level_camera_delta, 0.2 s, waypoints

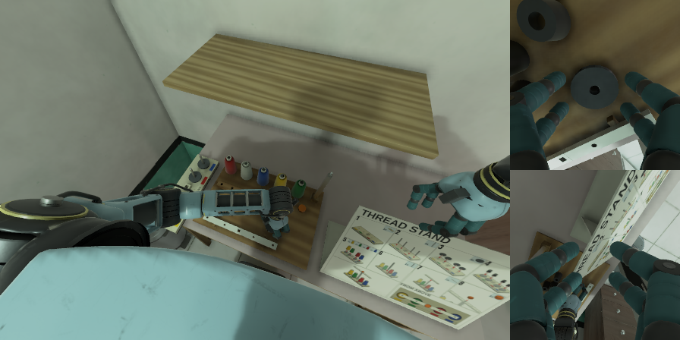R 380 395 131, 0 100 -1, 11 -1 -99, 29, tips 19 -23 131, 19 23 131, -19 23 131, -19 -23 131. L 68 696 195, 0 100 0, 54 0 -84, 57, tips 19 37 131, 19 -37 131, -19 -37 131, -19 37 131. Base. Head 18 58. Camera 730, 0 85 53, 100 0 0

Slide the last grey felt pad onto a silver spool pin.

R500500500500500500501t500500500i500500500m500500500r500500500 L499512500500500500499t500500500i500500500m500500500r500500500 B500500500 E499500
